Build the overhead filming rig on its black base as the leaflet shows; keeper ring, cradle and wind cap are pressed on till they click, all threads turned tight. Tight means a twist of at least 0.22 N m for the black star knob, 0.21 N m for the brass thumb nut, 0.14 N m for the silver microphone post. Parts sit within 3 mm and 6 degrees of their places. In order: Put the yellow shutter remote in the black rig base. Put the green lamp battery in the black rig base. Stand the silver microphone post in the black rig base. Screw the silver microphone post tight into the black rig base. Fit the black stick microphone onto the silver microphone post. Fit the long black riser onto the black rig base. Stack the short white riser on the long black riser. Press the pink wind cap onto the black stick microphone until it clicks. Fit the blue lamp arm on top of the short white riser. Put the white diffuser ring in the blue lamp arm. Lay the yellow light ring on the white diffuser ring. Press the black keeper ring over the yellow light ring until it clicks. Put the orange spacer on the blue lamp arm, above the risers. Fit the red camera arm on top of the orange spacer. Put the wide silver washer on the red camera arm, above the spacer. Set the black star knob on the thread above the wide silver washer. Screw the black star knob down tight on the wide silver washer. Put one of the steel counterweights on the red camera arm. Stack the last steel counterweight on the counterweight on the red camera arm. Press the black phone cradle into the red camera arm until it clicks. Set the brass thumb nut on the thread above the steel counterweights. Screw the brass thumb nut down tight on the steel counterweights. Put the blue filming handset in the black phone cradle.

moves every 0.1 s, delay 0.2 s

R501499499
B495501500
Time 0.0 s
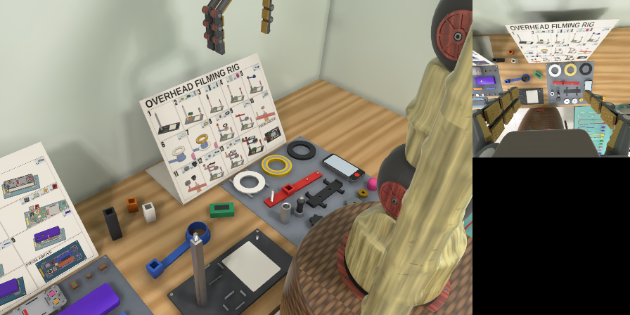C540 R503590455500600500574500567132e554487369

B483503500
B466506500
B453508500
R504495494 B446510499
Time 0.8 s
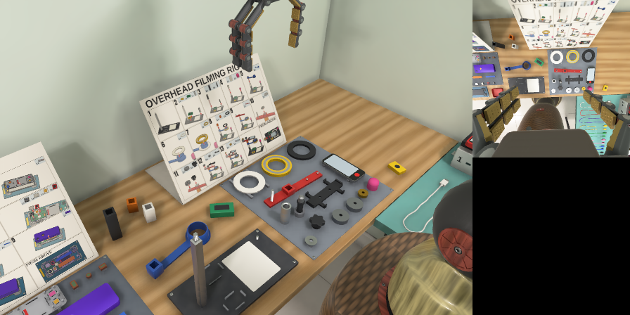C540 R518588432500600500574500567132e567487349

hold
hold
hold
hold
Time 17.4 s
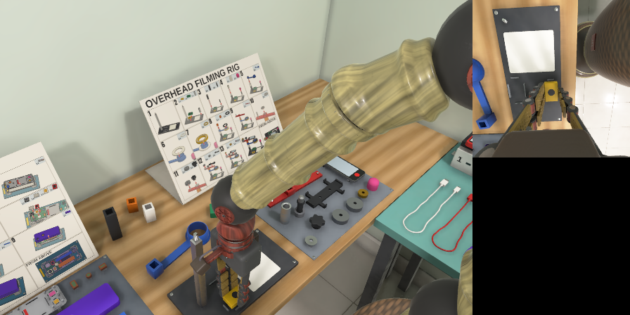C540 R500688364500600500567500426029e560539334

R502502500
hold
hold
hold
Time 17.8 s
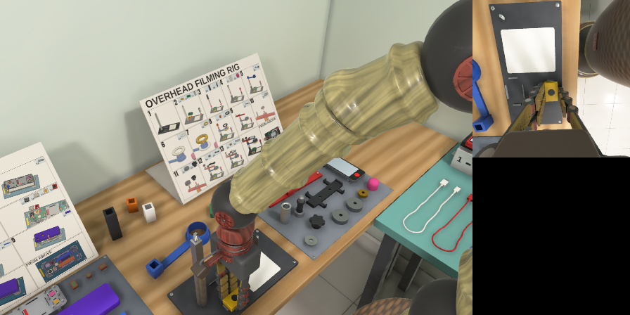C540 R500691364500600500568500426029e559540335

R501499499500500500512
hold
hold
hold
hold
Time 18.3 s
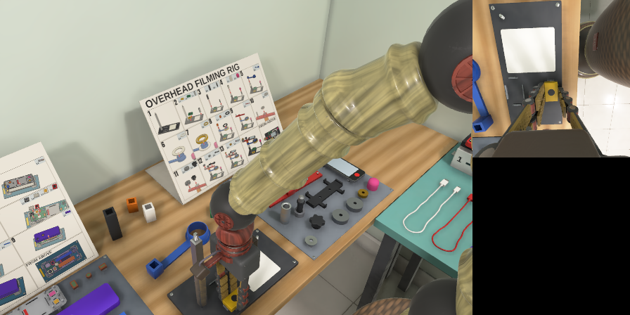C540 R500691364500600501568500426029e558540334

hold
hold
hold
hold
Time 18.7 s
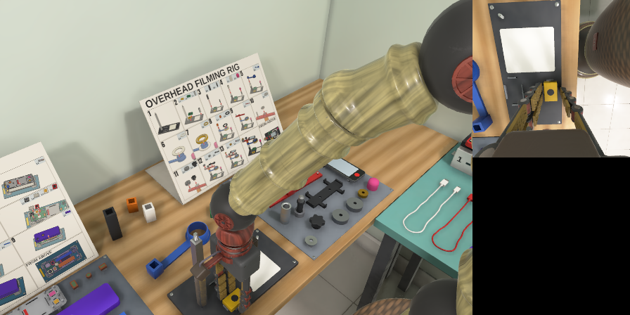C540 R500691364500600500568500427041e558540335

hold
R502488500500500500510
R502477501500501500500
R503463506500503501500
R506457511500505500500
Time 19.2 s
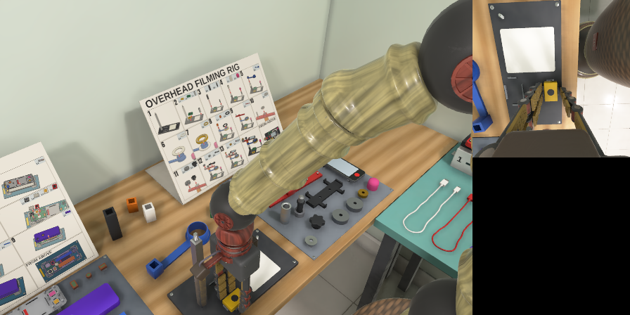C540 R500690364501600500568500427041e559539334

R508454522500509500500
R509458532499512499500
R509468544499514499500
R507479551500515499500
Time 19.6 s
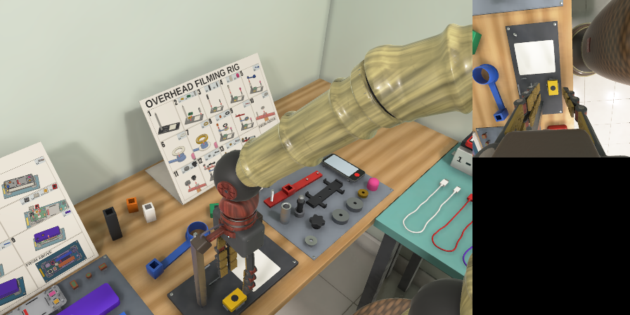C540 R501674369500600501563501422051e570535329

R505489555501515499500
R502496556501515500500
R498502556501515500500
R494507556501515500500
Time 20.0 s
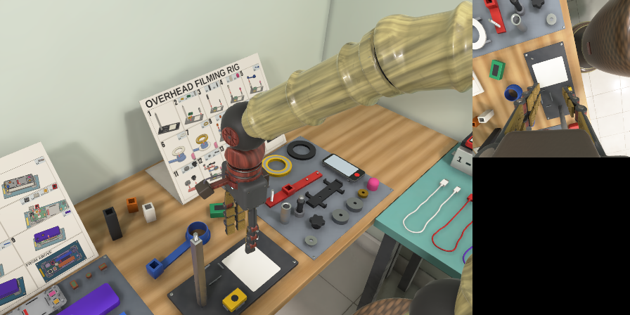C540 R504665387500600499546499411051e570535333

R489511555501515499500
R485515553501515499500
R482518550501513500500
R480522546501511500500
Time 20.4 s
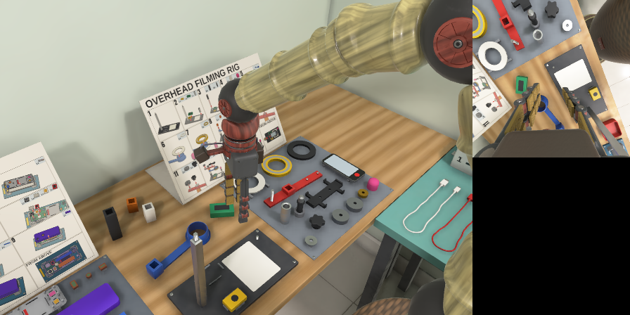C540 R501667409500600499527499404051e560538346

R481526537502507501500
R484528527502504501500
R491525514
R497518506501501500500
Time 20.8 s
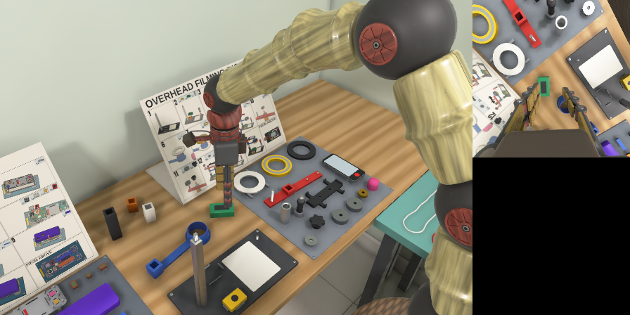C540 R493676427501600499512499401051e549546362

R501510501
R501503500
hold
hold
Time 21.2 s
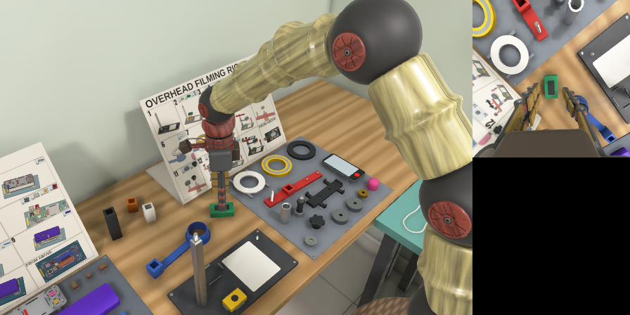C540 R491684431501600499510499400051e545551367

hold
R501509500500500501500
R501518499
R502522499
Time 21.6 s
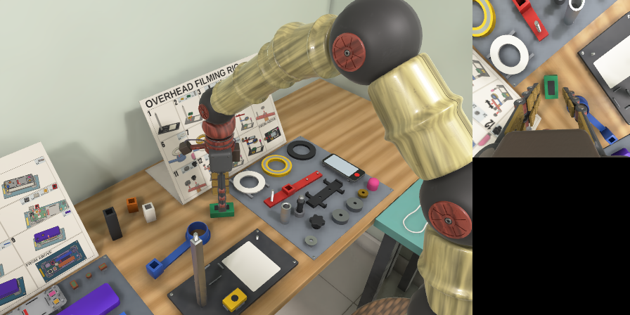C540 R491685431500600500510500400051e545551367

R501516500
R501508500
hold
hold
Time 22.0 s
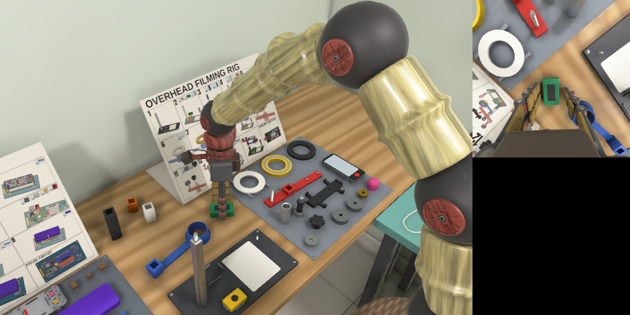C540 R491693431500600500510500400051e542554370

hold
hold
R501499500500500500475
hold
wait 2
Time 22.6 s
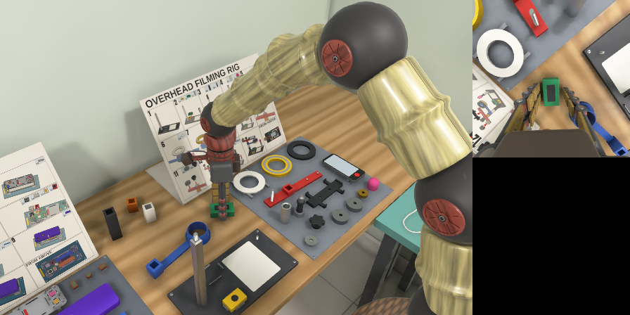C540 R491693431500600500510500400051e542554370

hold
hold
hold
hold
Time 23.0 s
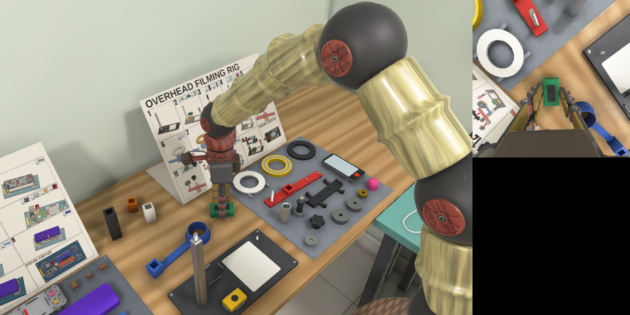C540 R491693431500600500510500400036e542554370

hold
hold
hold
hold
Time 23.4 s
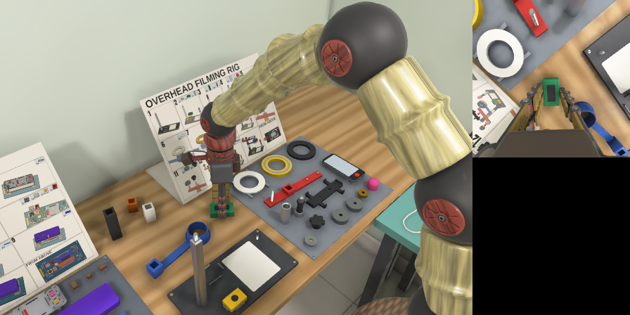C540 R491693431500600500510500400035e542554370

R501489499
R501481496500499500500
R499474485501496500500
R498475471500491500500
R496478460500486500500
R496483455500482500500
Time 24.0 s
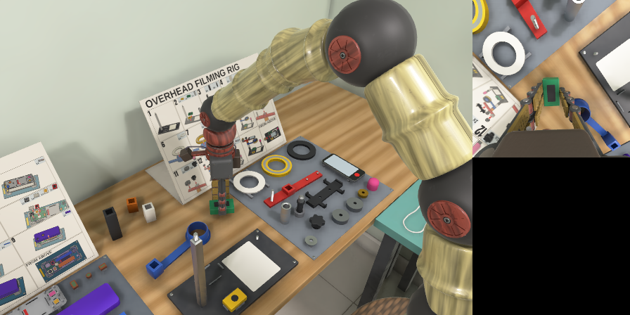C540 R491688429500600500512500401035e544551367

R496488453499481500500
R496490453499480500500
R496493453499480500500
R496495452499480500500
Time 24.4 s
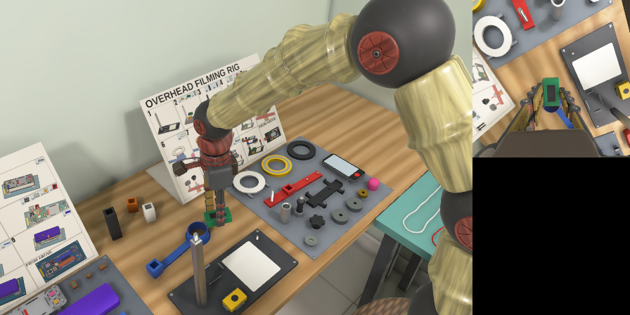C540 R489681414500600501531501405035e548545355

R496498452499481500500
R495501453499483500500
R496509461499488500500
R498515471499493500500
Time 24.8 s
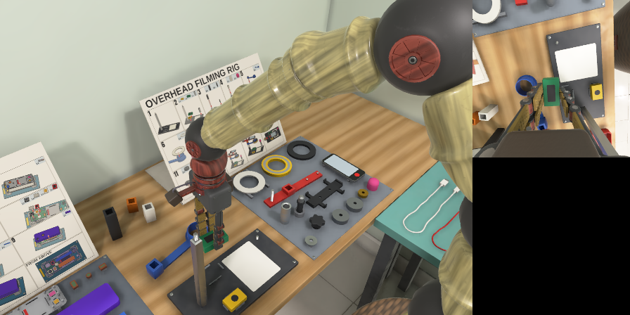C540 R487679393500600501558501419035e551541345

R500518485
R500516495499499501500
R501509500
hold
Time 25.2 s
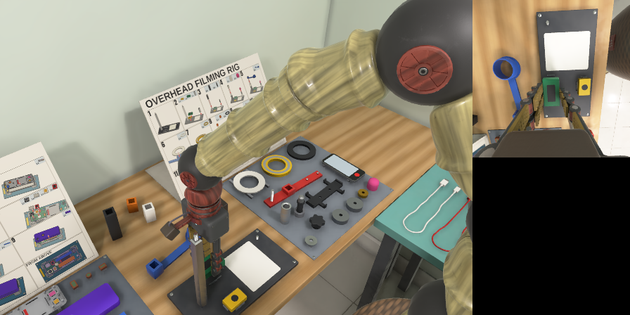C540 R485684381501600501567500426035e550542342

hold
hold
hold
hold
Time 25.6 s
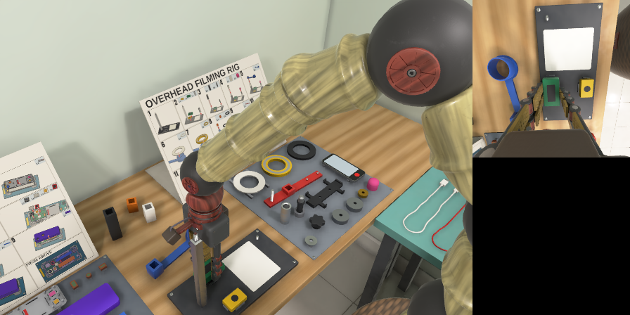C540 R485687380500600500568500426035e549543343

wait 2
R501501500
R500505500
R500507500
R501506500
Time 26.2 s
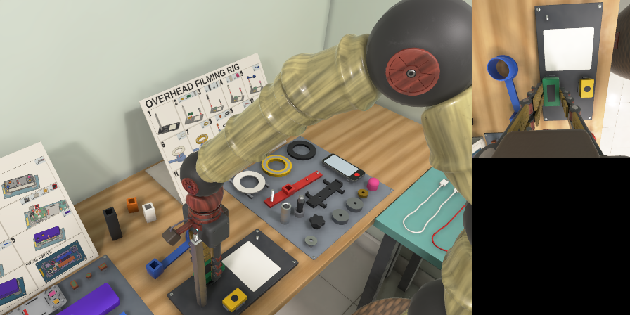C540 R485688380500600500568500426035e548543343

hold
R501500500
hold
hold
R501498500
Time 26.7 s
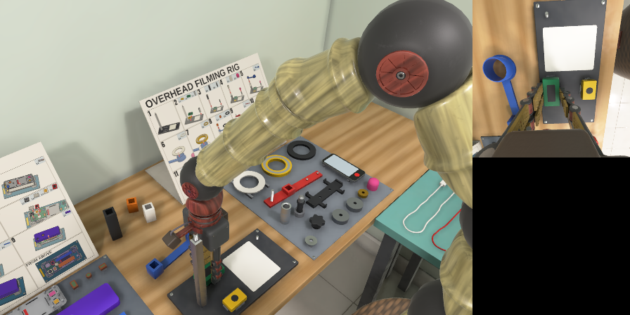C540 R485691380500600500568500426035e547544344

hold
hold
hold
R501499500500500500512
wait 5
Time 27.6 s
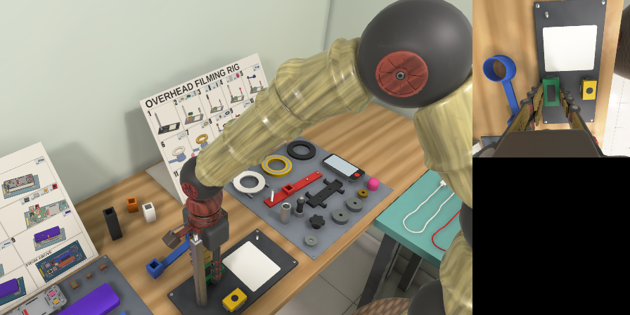C540 R485691381500600500568500426035e547544344

hold
hold
hold
hold
R501488500
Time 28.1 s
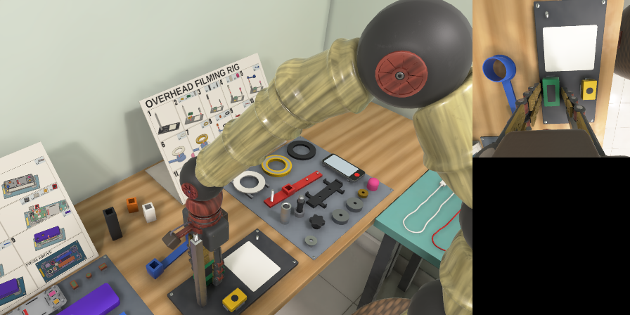C540 R485691381500600500568500426047e547544344

R502477501
R504469508500495500500
R508470516500489500500
R512473526500479500500
R515477531500470500500
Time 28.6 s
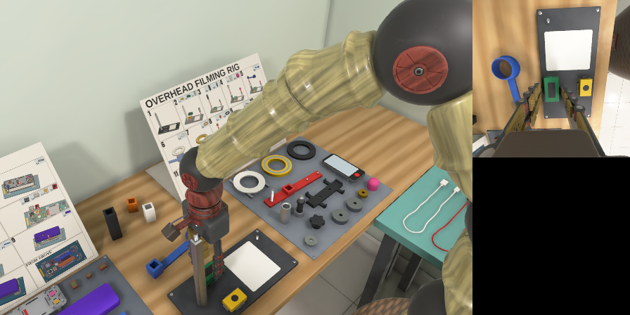C540 R486684381500600500569500428047e551542342

R518483531500465499500
R518486529501464499500
R520488526501463499500
R520489525501463500500
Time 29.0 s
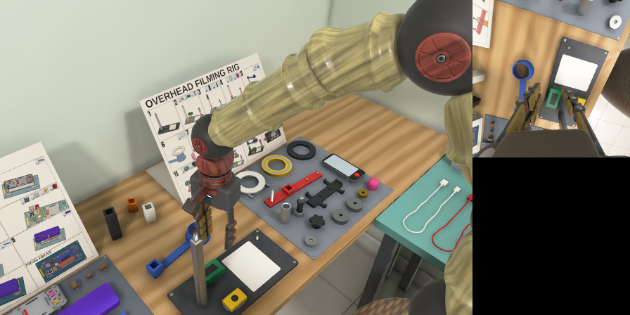C540 R491675393499600500590501457047e556539343

R522490524501463500500
R523491524501464500500
R525491523501464499500
R526491522501464499500
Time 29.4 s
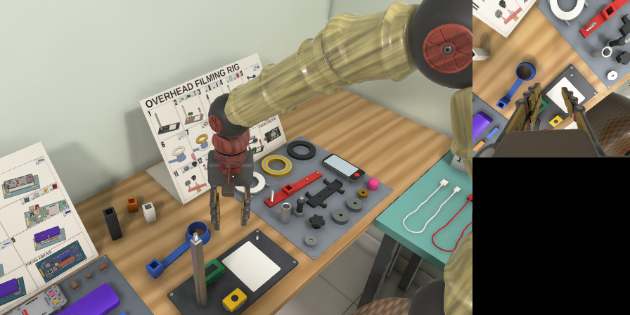C540 R498671403499600500600501507047e560539344

R527492521501463499500
R528493519501463499500
R529495518500463499500
R530496516500464500500
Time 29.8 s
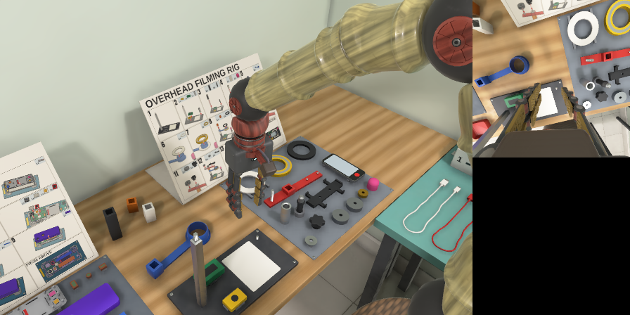C540 R508668412499600500584500554047e563538346

R534498516501464500500
R538501515501466499500
R537507513501474499500
R532513509501484499500
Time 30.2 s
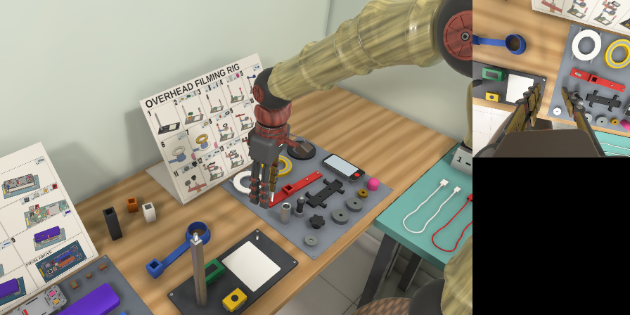C540 R518667418499600499553501585047e567537346

R520517504501492499500
R508516501
R501510499
hold
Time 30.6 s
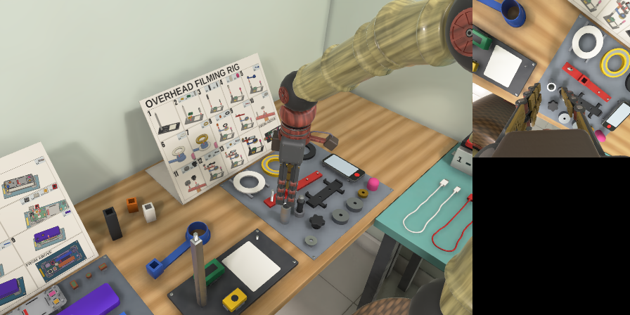C540 R532671423499600500523500597047e570538348

R500499499
hold
hold
R501505500499500500493
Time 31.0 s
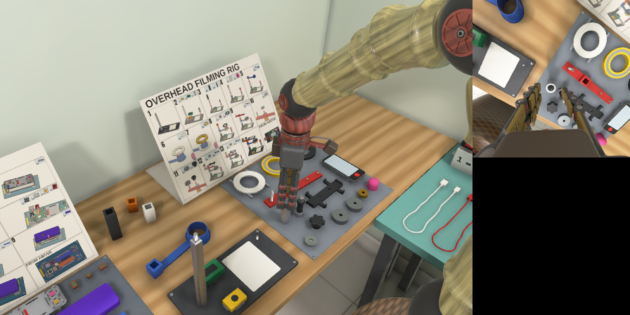C540 R532674423500600501522499598047e569539350

R501513499
R501519499
R500519499
R500515499
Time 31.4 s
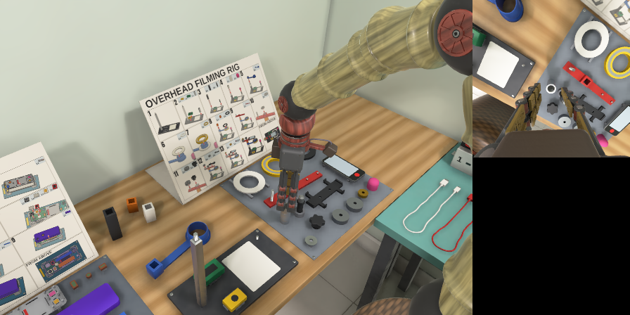C540 R533677423500600500522500598047e568540352

R500511499501500501500
R501505499
hold
hold
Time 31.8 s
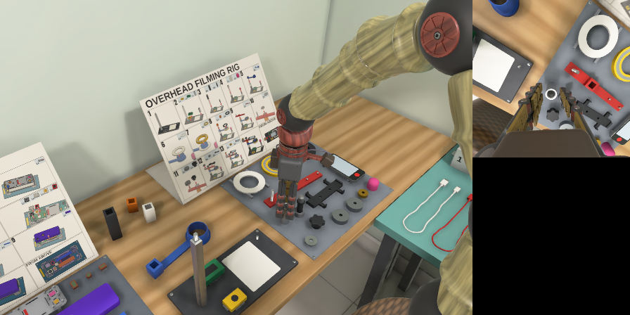C540 R532684423500600500522500598040e566542355

hold
R501499500500500500475
hold
hold
hold
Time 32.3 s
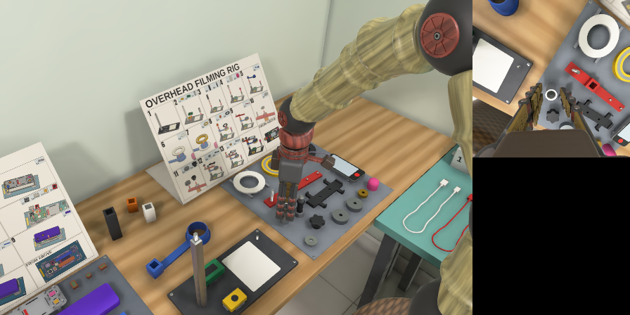C540 R532685423500600500522500598040e566542355

hold
hold
hold
hold
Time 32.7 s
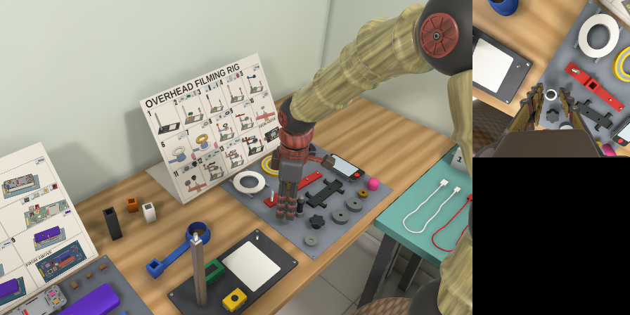C540 R533685423500600500522500598032e566542355

hold
hold
hold
hold
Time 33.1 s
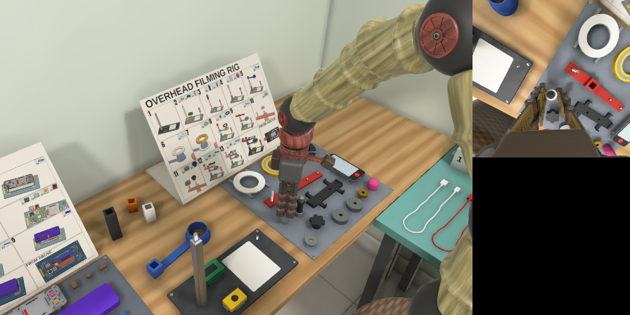C540 R533685423500600500522500598023e566542355

R499491498500499500500
R497484496500497500500
R492480492500489500500
R487483488500480500500
R483486485500472500500
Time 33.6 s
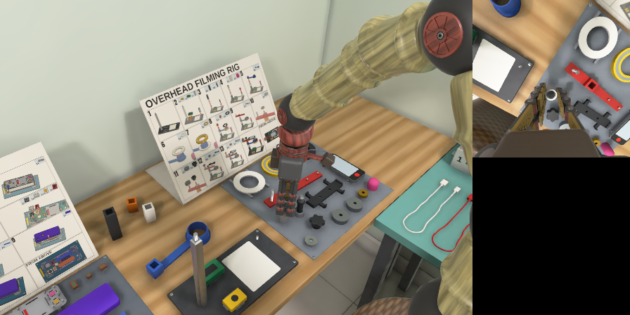C540 R532682423500600500520500598023e567541354

R481489483500468500500
R481490482499466500500
R481491482499466500500
R481492483500467501500
